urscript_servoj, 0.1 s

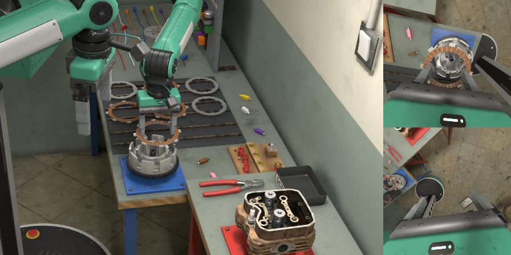R joints 156 82 -132 124 -70 105 -139, 394 -425 502, 0 0 -100, 0 -100 0, 110. L joints 66 29 -98 119 -118 83 28, 400 54 141, 0 -1 -100, -91 -42 0, 73. Torso joints 769. Base. Camera 728 -1355 1138, -14 82 -56, 98 20 5
servoj([2.7252, 1.4240, -2.2984, 2.1568, -1.2151, 1.8385, -2.4191]) # right
rq_move(0) # right
servoj([1.1560, 0.5027, -1.7039, 2.0758, -2.0560, 1.4565, 0.4811]) # left
rq_move(86) # left
set_torso([0.769])
set_base([0.000, 0.000, 0.0000])

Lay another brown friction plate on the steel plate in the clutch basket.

servoj([2.7248, 1.4217, -2.2982, 2.1581, -1.2135, 1.8366, -2.4165]) # right
servoj([1.1470, 0.4693, -1.7150, 2.0691, -2.0695, 1.4557, 0.5103]) # left
rq_move(79) # left
set_base([0.000, 0.000, -0.0001])
